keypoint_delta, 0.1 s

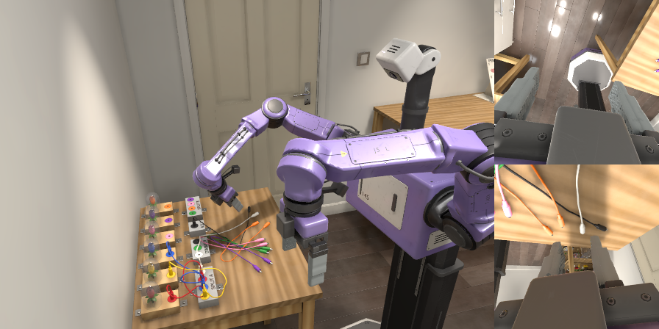R -88 768 1123, 37 85 36, -70 0 72, 36. L 78 500 534, 0 100 0, -36 0 93, 94. Base. Camera 882, -3 47 88, 100 6 0

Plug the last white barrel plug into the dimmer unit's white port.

R513543532545451528551451532 L500500500
